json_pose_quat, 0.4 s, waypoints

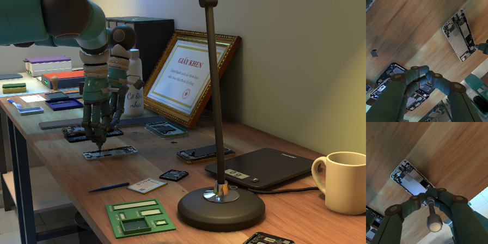R 516 -89 57, 0 0 -100, -71 -71 0, 3, tips 0 -9 145, 12 9 146, -12 13 145. L 580 46 55, -29 -12 -95, -70 -65 29, 0, tips 0 6 145, 12 -4 146, -12 -3 146. Base. Camera 172 -1256 391, 43 87 -25, 90 -45 -2
{"right": {"position": [0.516, -0.089, 0.057], "rotation": [0.000, -0.923, 0.384, -0.002], "gripper": 0.003, "thumb": [0.000, -0.009, 0.145], "index": [0.012, 0.009, 0.146], "middle": [-0.012, 0.013, 0.145]}, "left": {"position": [0.580, 0.046, 0.055], "rotation": [0.112, 0.903, -0.400, -0.109], "gripper": 0.000, "thumb": [0.000, 0.006, 0.145], "index": [0.012, -0.004, 0.146], "middle": [-0.012, -0.003, 0.146]}, "base": [0.000, 0.000, 0.000]}

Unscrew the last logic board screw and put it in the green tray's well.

{"right": {"position": [0.516, -0.089, 0.061], "gripper": 0.000, "thumb": [0.000, 0.005, 0.138], "index": [0.012, 0.005, 0.144], "middle": [-0.012, -0.005, 0.137]}, "left": {"thumb": [0.000, 0.004, 0.144], "index": [0.012, -0.002, 0.145], "middle": [-0.012, -0.002, 0.146]}}
